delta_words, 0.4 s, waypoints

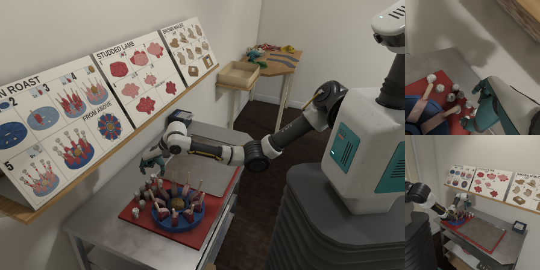R -185 745 853, 1 100 -1, -99 1 12, 40, tips 15 9 124, 15 84 126, 7 44 74, -10 40 66, -21 39 60. Base. Camera 884, 2 54 84, 100 -3 0

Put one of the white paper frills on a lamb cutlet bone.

R left 34 down 36 away 36 tipaway 1 cw 17 open 1t500499500i500501500m500500500r500500500l499501499 B500500500
